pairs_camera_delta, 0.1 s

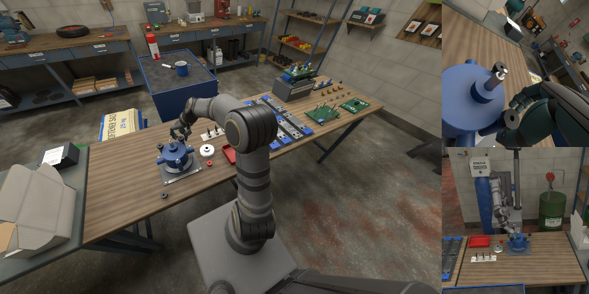R -195 -44 713, 2 63 77, -95 -22 20, 39, tips 13 13 104, 20 64 105, 5 64 105. Base. Camera 659, 0 -63 -78

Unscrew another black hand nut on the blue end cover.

position x=+1 y=-1 z=+0 rotation rx=+0.3 ry=+17.9 rz=+23.0 grip=-1 thumb thumb_x=+0 thumb_y=+0 thumb_z=+0 index index_x=+0 index_y=+0 index_z=+0 middle middle_x=+0 middle_y=+0 middle_z=+0 | base forward=+0 left=+0 turn_left=+0.0
